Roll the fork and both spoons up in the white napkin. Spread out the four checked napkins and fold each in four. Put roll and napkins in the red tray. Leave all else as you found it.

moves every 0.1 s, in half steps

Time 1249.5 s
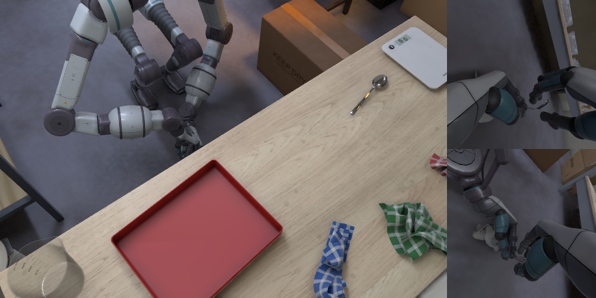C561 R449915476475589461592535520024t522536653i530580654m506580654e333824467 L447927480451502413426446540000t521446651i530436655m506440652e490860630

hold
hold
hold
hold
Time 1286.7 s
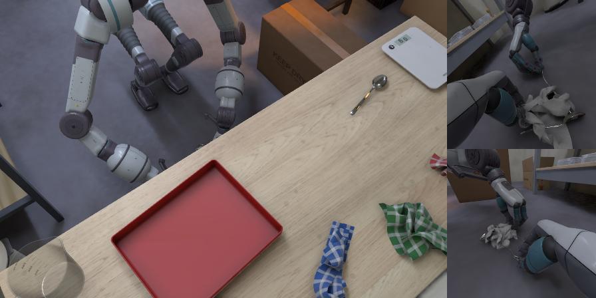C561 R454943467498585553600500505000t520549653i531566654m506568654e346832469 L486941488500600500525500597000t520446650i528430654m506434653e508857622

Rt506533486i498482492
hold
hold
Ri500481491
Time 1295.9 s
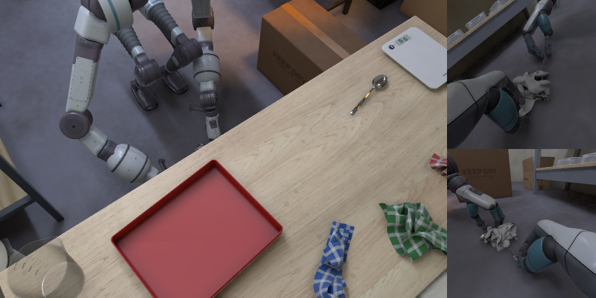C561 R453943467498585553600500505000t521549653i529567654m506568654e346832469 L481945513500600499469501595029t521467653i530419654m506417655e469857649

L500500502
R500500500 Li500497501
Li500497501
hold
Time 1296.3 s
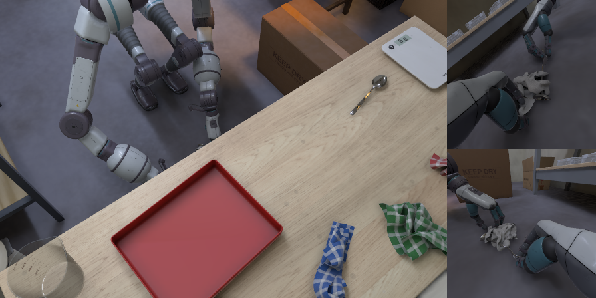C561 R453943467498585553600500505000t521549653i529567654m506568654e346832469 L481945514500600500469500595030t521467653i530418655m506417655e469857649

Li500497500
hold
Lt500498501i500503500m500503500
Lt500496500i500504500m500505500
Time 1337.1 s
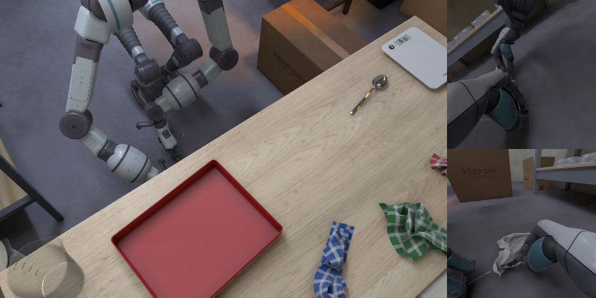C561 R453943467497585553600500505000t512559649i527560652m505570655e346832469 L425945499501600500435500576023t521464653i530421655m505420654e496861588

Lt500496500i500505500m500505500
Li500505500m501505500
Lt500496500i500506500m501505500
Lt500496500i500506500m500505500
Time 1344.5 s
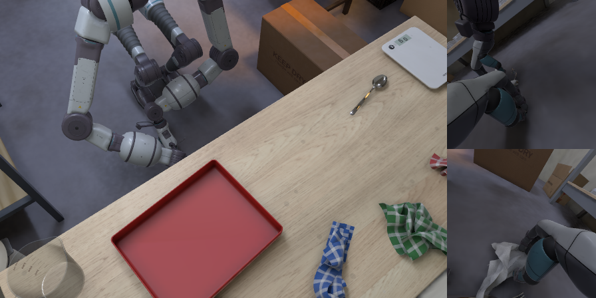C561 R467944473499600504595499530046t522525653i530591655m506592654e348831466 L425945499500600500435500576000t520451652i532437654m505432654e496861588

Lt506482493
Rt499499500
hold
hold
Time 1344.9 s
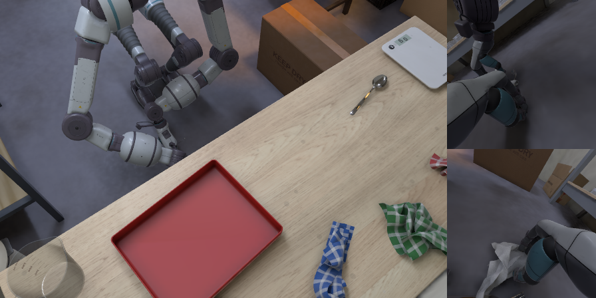C561 R468944473499600504595500530046t522525653i530591655m506592654e348831466 L425945499500600500435500576000t520451652i532437654m505432654e496861588

Lt507482494i497513494
R500504500
hold
hold
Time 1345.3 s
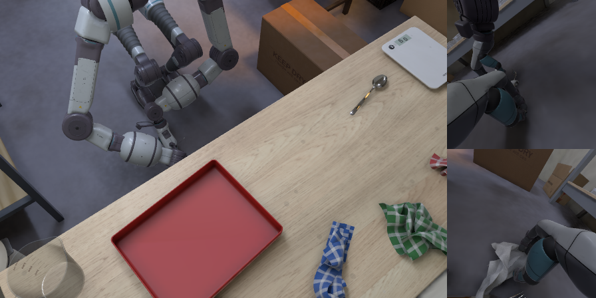C561 R468944473499600504595500530046t521525653i530591655m506592654e349831466 L425945499500600500435500576000t520451652i529436654m505432654e496861588

hold
Ri500499500
Rt500503500i500495500m500496500
R498504500t500505500i500494500m500495500
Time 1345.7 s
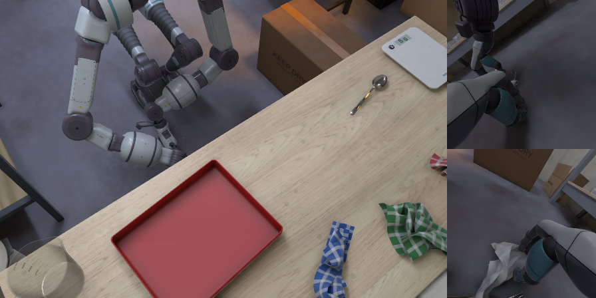C561 R468944473499600504595500530044t521526653i530589655m506591654e349831466 L425945499500600500435500576000t520451652i529436654m505432654e496861588

Ri500494500m500495500
R500502500t500504500i500494500m500495500 Lt508480492i500515493
R500504502t500504500i500494500m500495500
Rt500504500i500494500m500495500
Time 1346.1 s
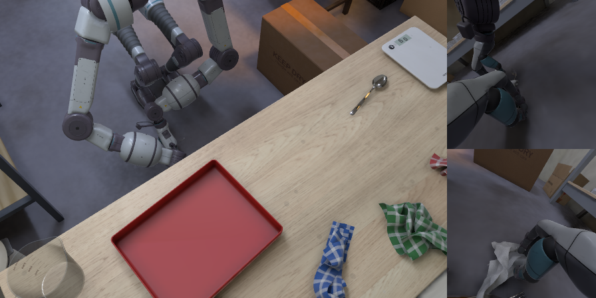C561 R468945473499600504595499531031t521531653i530581655m506584654e349831466 L425945499500600500435500576000t521451652i531436654m505432654e496861588

R498504500t500505500i500494500m500495500
R498506500t500505500i500494500m500495500
Rt500505500i500494500m500495500 Lt507481492i497516492m501509495
Rt500505500i500493500m500495500
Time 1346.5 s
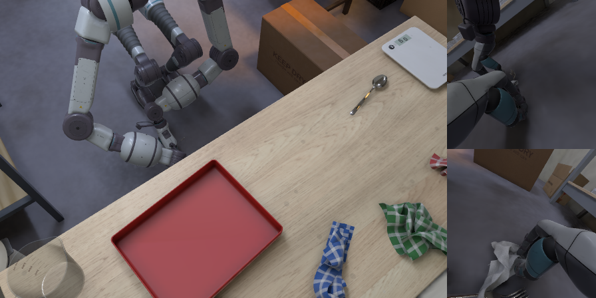C561 R468945473500600504595499531020t521537653i530574655m506579655e349831467 L425945499500600500435500576000t521451652i531435654m506432654e496861588

R498504500t500505500i500493500m500495500 Lt508479492i498518492
Rt500505500i500493499m500495500 Lt508478491i500518492
R498506500t500506500i500492499m500495500
Rt500506500i500493499m500495500 Lm501509496
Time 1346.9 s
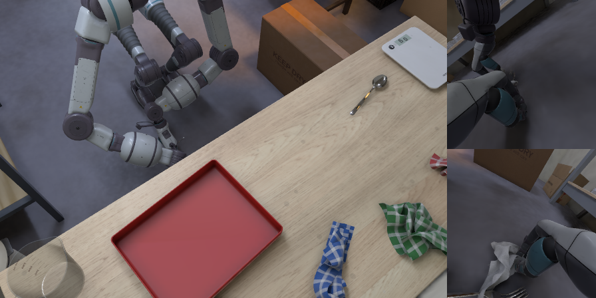C561 R468945473500600504595499531008t522542654i530567655m506574655e349832467 L425945499500600500435500576000t521451652i528435654m506433654e496861588

Rt500507499i500494499m500499500
Rt500508499
Rt500511497i499493498m500497499
Rt502523492i499485494m501492497 Lt508483494i501516493m501507496
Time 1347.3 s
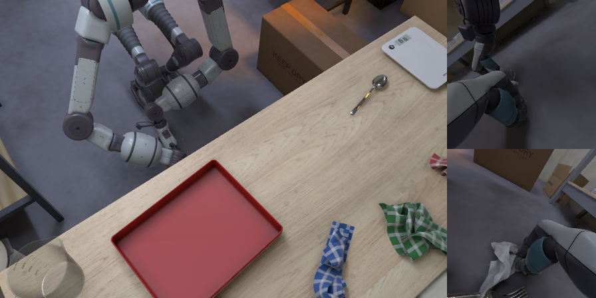C561 R468945473500600504595499531005t521544654i530565656m506574655e349832467 L425945499500600500435500576000t521451652i528435654m506433654e496861588

Rt504534485i498476489m501487495
Rt504536484i498475488m501487495
hold
hold
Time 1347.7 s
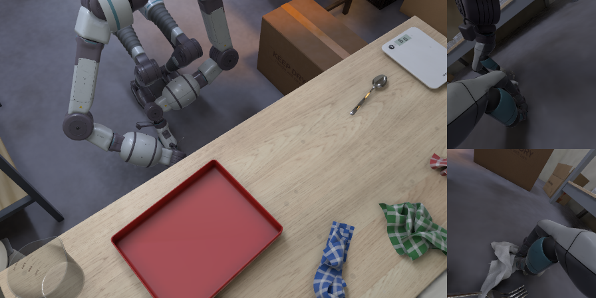C561 R468945473499600504595499530000t520547653i531565656m506566652e349832467 L425945499500600500435500576000t523451652i531435654m506433654e496861588

hold
Ri498474488
hold
hold
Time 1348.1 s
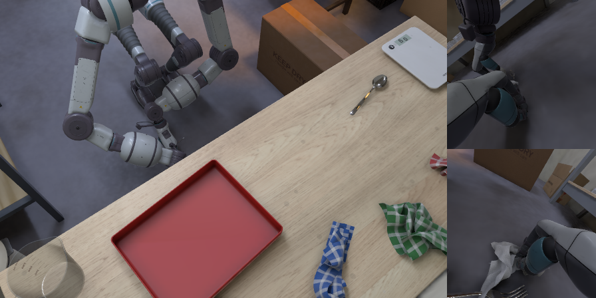C561 R467945473499600504595499530000t520548653i530565656m506566652e349832467 L425945499500600500435500576000t523451652i532435654m506433654e496861588

hold
hold
hold
R500506498
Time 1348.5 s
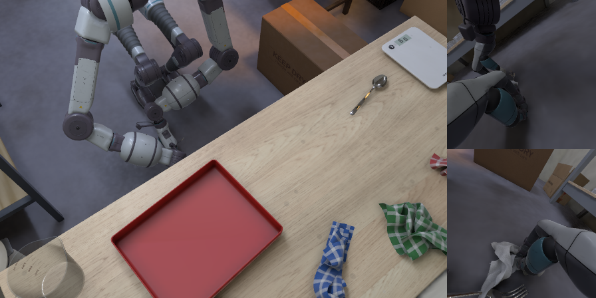C561 R467945473499600504595499531000t520548653i529565656m506566652e349832467 L425945499500600500435500576000t523451652i532435654m506433654e496861588

hold
hold
R498504500
hold
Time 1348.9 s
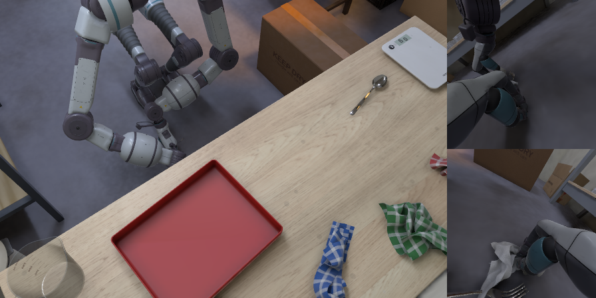C561 R468945473499600504595499531000t520548653i529565656m506566652e349832467 L425945499500600500435500576000t523451652i532435654m506433654e496861588

Ri499473488
hold
hold
Rm500493497
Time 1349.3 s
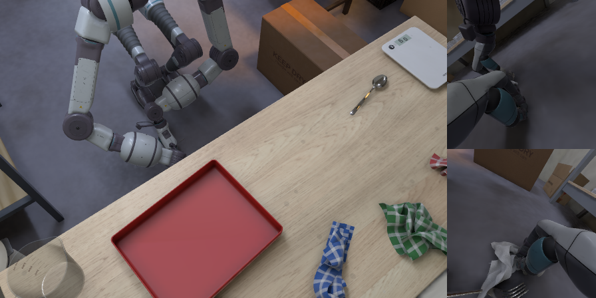C561 R467945473499600504595499530000t520547653i530565655m506566652e349832467 L425945499500600500435500576000t523451652i532435654m506433654e496861588

R500504500
R500498498498500500500t506535485
R501486494496502500500
R501476488494504499500
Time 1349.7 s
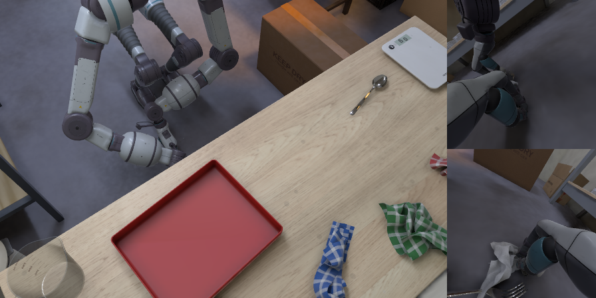C561 R467944472499600503595500530000t520547653i530565656m506565652e348831467 L425945499500600500435500576000t523451652i532435654m506433654e496861588

R501470486494504499500
R500476484496504500500
R498484482498504500500
R492492477498504500500
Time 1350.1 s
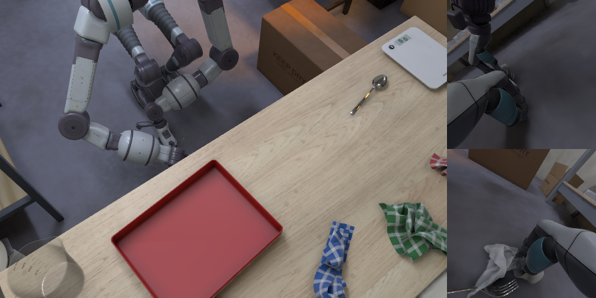C561 R467939469500600500596500527000t520548653i530565656m506565652e345830466 L425945499500600500435500576000t523451652i532435654m506433654e496861588

R489494473500506500500
R485496470500506500500
R483498470500506500500
R483500472500506500500
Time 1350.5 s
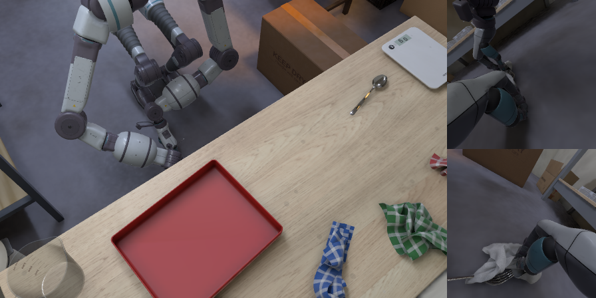C561 R464938463500600500597500523000t520548653i530565656m506565652e343828465 L425945499500600500435500576000t523451652i532435654m506433654e496861588

R486500475500506500500
R492498483
hold
hold
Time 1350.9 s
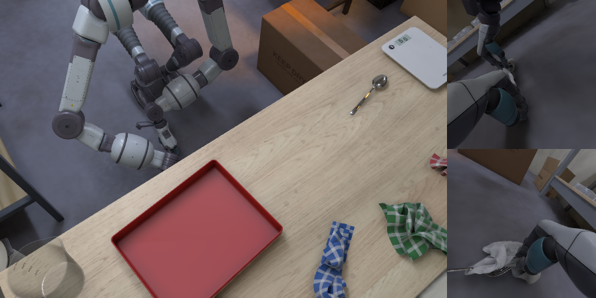C561 R462938460500600500598500520000t520548653i530565656m506565652e341826465 L425945498500600500435500576000t523451652i532435654m506433654e496861588

hold
hold
hold
hold
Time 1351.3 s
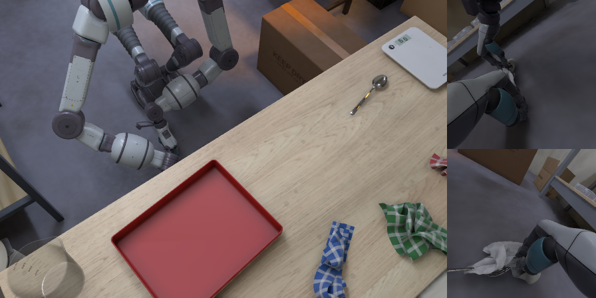C561 R462938460500600500598500521000t520548653i530565656m506565652e341826465 L425945499500600500435500576000t523451652i532435654m506433654e496861588

R500500498
R503502494
R503502492500502500500
R503500492
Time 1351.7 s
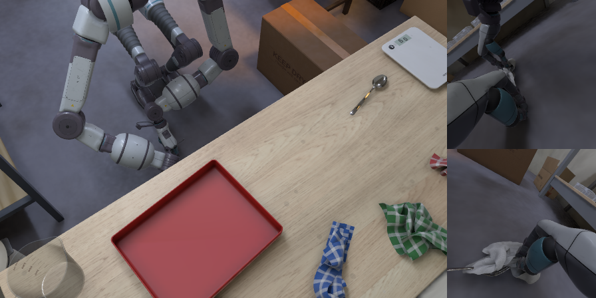C561 R462938459500600500598500520000t520548653i530565656m506565652e342827465 L425945499500600500435500576000t523451652i532435654m506433654e496861588

R501500492500502500500
R503500490
R503500488498502500500
R503500488
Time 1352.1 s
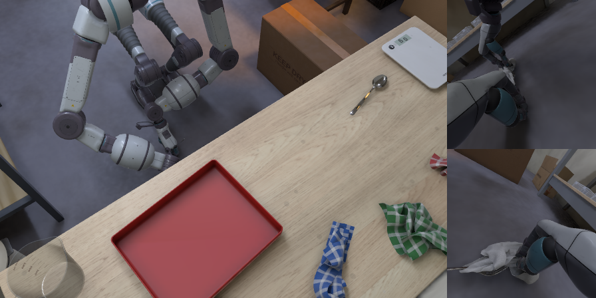C561 R463938457500600499598500519000t520548653i530565656m506565652e342827464 L425945498500600500435500576000t523451652i532435654m506433654e496861588

R503500488500502500500 Lt506482493i497518492m500508496
R503500488500504500500 Lt506477491i497521490m500510496
R503500486 Lt507474489i498523489m501511495
R503500488500502500500
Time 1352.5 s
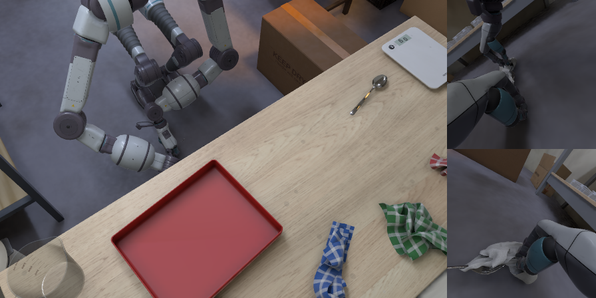C561 R463938454499600499599501517000t520548653i530565656m506565652e343827464 L425945498500600500435500576000t522451652i530435654m506433654e496861588

R503500488500502500500
R503500488 Lm500511494
R503500486500502500500
R505500486500504500500
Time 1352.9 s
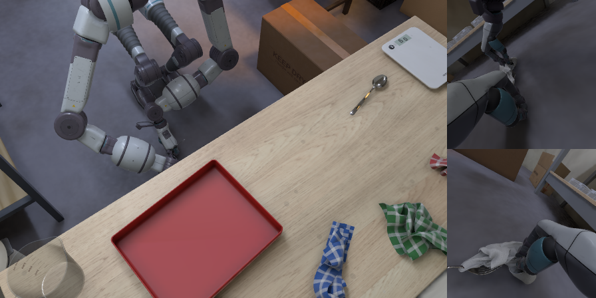C561 R464939452499600500599501516000t520547653i530565656m506565652e344827464 L425945498500600500435500576000t522450652i530435654m505433654e496861588

R503500486
R503500486498502498500
R503498484498502498500
R505498486
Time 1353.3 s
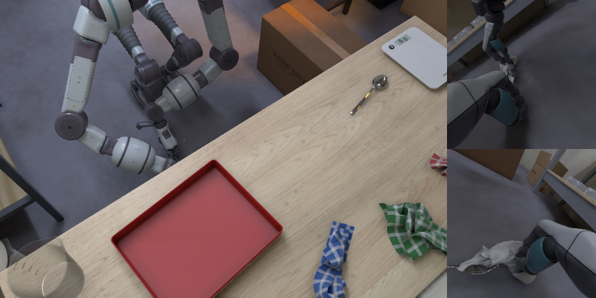C561 R464939450500600500599500514000t520547653i530565656m506565652e344827464 L425945498500600500435500576000t522450652i530435654m505433654e496861588

R505498484500502500500
R505500484500504500500
R503498484
R503500486498502500500
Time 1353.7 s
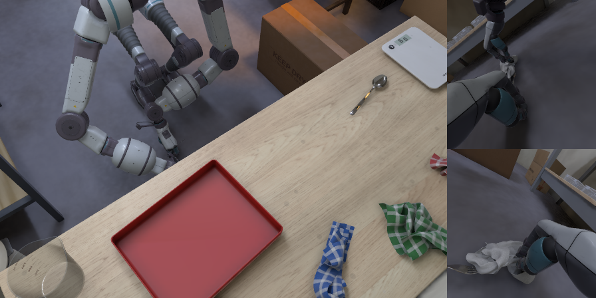C561 R465939447500600500599500512000t520548653i530565656m506565652e345827463 L425945499500600500435500576000t522450652i530435654m505433654e496861588

R503500488498502500500
R503500490500502500500e507496493
R503500488500502500500
R503500488500502500500
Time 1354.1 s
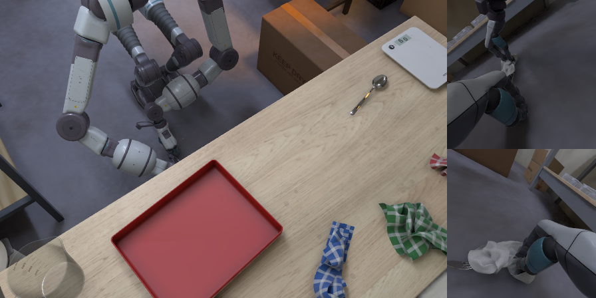C561 R466939445500600499599500510000t520548653i530565656m506565652e347826462 L425945499500600500435500576000t522451652i530435654m505433654e496861588

R501502490500502500500
R501500488500502500500
R503500488500502500500
R503500490500502500500
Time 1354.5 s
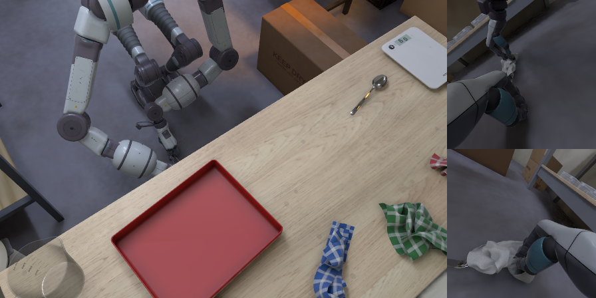C561 R466939442500600499600500509000t520548653i530565656m506565652e347827462 L425945499500600500435500576000t522451652i530435654m505433654e496861588

R503500492500502500500
R503500492500502500500
R503500492500502500500
R501500494
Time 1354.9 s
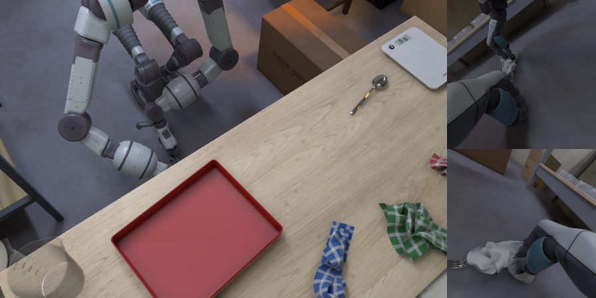C561 R467939441500600500600500507000t520548653i530565656m506565652e348827462 L425945499500600500435500576000t522451652i530435654m505434654e496861588

R500500496
hold
hold
Lt507475489i499524488
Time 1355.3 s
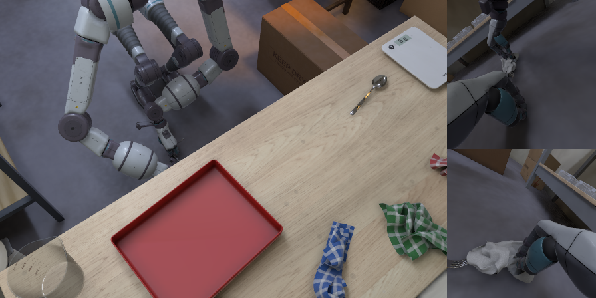C561 R467939440500600500600500507000t520548653i530565656m506565652e348827462 L425945499500600500435500576000t522451652i530435654m505434654e496861588

hold
hold
hold
hold
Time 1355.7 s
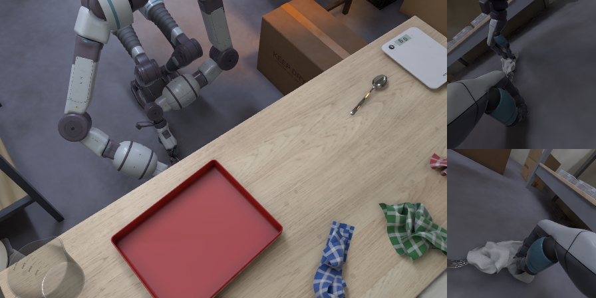C561 R467939440500600500600500507000t520548653i530565656m506565652e348827462 L425945499500600500435500576000t521451652i528435654m505434654e496861588

hold
hold
hold
hold
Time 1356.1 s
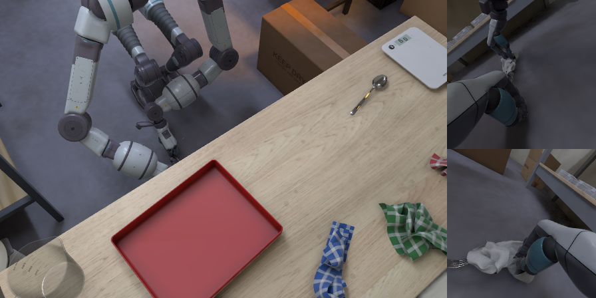C561 R467939440500600500600500507000t520548653i530565656m506565652e348827462 L425945499500600500435500576000t521451652i528435654m505434654e496861588

hold
hold
hold
hold
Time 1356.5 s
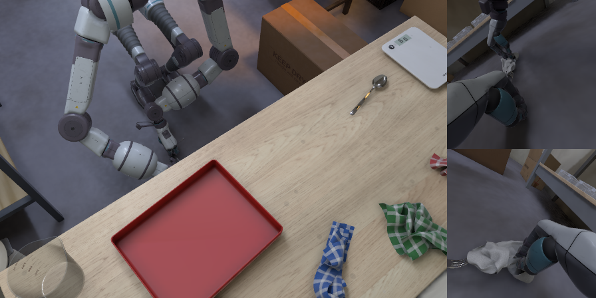C561 R467939440500600500600500507000t520548653i530565656m506565652e348827462 L425945499500600500435500576000t521451652i528435654m505434654e496861588

hold
hold
hold
hold
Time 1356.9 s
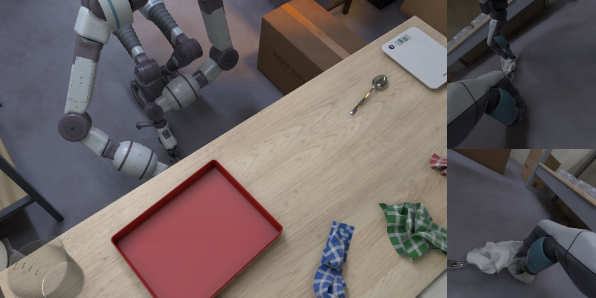C561 R467939440500600500600500507000t520548653i530565656m506565652e348827462 L425945499500600500435500576000t521451652i528435654m505434654e496861588

hold
hold
hold
Lt507476490i500524488
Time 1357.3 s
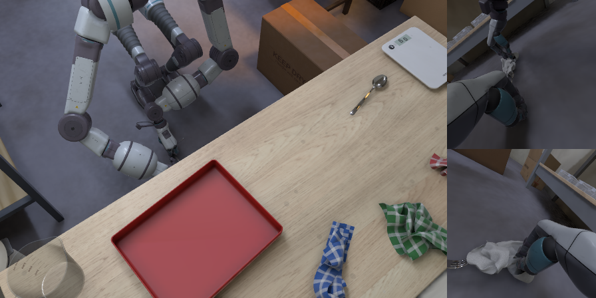C561 R467939440500600500600500507000t520548653i530565656m506565652e348827462 L425945499500600500435500576000t521451652i528435654m505434654e496861588

hold
Lm502510495
Lt506480492i499520490m502508495
Lt505481492
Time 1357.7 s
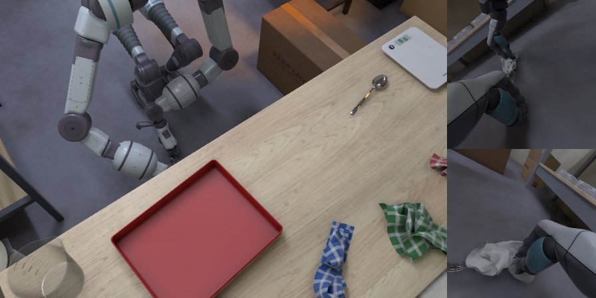C561 R467939440500600500600500507000t520548653i530565656m506565652e348827462 L425945499500600500435500576000t522451652i529435654m506433654e496861588

Lt505485495i500517492m500507496
Lt508482494m501507496
Lm501509495
hold
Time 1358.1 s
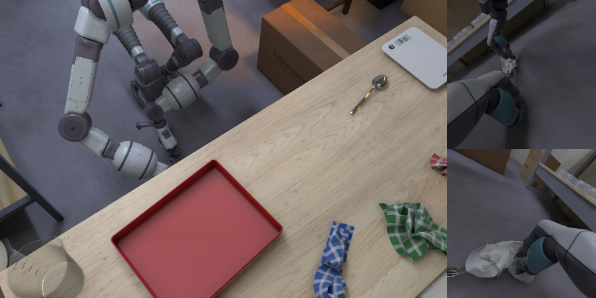C561 R467939440500600500600500507000t520548653i530565656m506565652e348827462 L425945499500600500435500576000t521452652i530437654m506432654e496861588

hold
hold
hold
hold
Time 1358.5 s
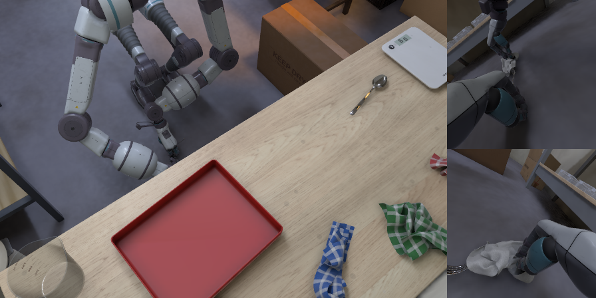C561 R467939440500600500600500507000t520548653i530565656m506565652e348827462 L425945499500600500435500576000t522452652i530437654m506433654e496861588

hold
hold
hold
hold
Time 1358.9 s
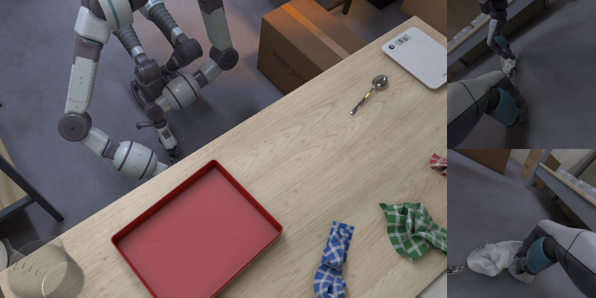C561 R467939440500600500600500507000t520548653i530565656m506565652e348827462 L425945499500600500435500576000t522452652i530436654m506433654e496861588

hold
hold
hold
hold
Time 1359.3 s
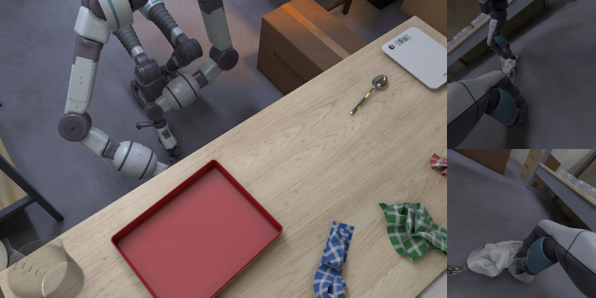C561 R467939440500600500600500507000t520548653i530565656m506565652e348827462 L425945499500600500435500576000t522452652i530436654m506433654e496861588

hold
R502500498
R502498496500502500500
R504498496
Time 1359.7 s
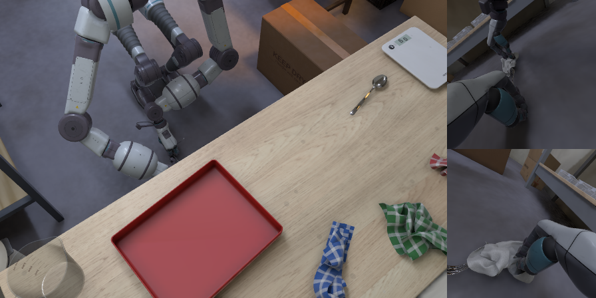C561 R467939440500600500600500507000t520548653i530565656m506565652e349827462 L425945499500600500435500576000t522452652i530436654m506433654e496861588

R507498495
R509498495
R509496493
R509496493500502500500
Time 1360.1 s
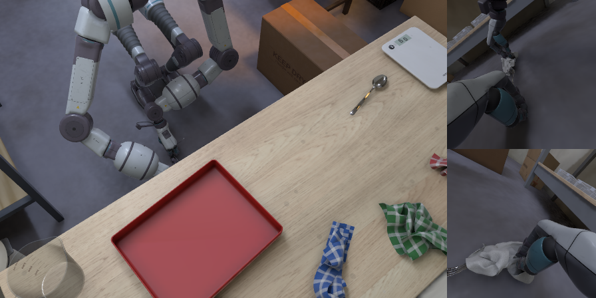C561 R469938439500600500600500506000t520548653i530565656m506565652e350827461 L425945499500600500435500576000t522452652i530436654m506433653e496861588

R509496493
R509496495
R509496493
R509496493500502500500
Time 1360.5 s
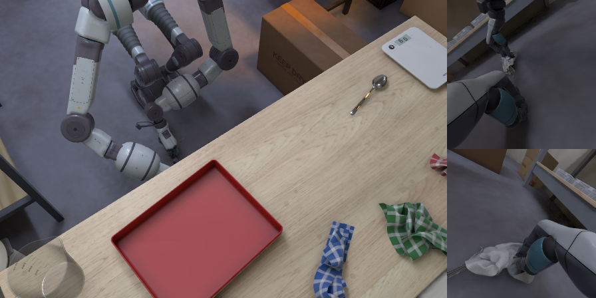C561 R471937437500600500600500505000t520548653i530565656m506565652e351827461 L425945499500600500435500576000t522452652i530436654m506433653e496861588

R509496493
R509496493
R509496493
R509496493
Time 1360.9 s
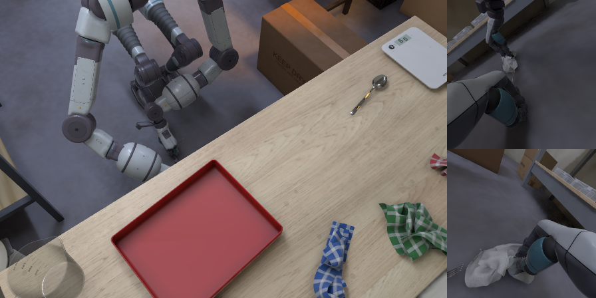C561 R472937436500600500600500505000t520548653i530565656m506565652e353827461 L425945499500600500435500576000t522452652i530436654m506433654e496861588

R509496493500502500500
R509496493
R507498493
R507498495
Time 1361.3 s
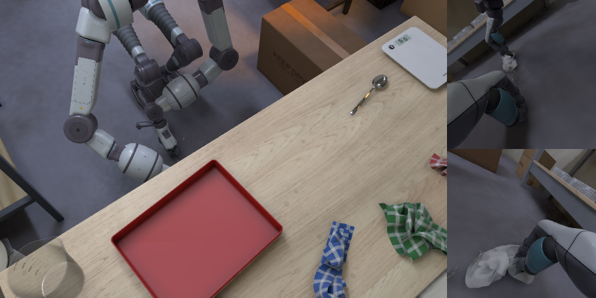C561 R474936434500600500600500504000t520548653i530565656m506565652e354827460 L425945499500600500435500576000t522452652i530436654m506433653e496861588

R504498496 Lt505482493i499515493m501507496
R504498498
hold
hold
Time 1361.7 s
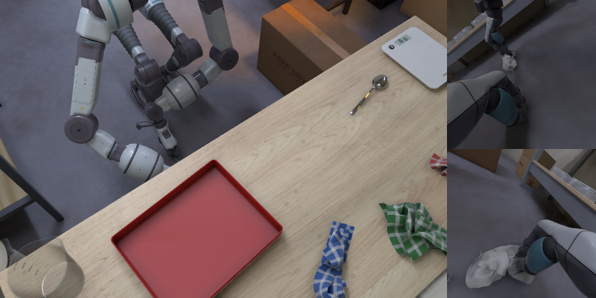C561 R475936434500600500600500504000t520548653i530565656m506565652e355827460 L425945499500600500435500576000t523452652i532437654m506433653e496861588

hold
hold
R489494491500504500500
R477490484500508500500
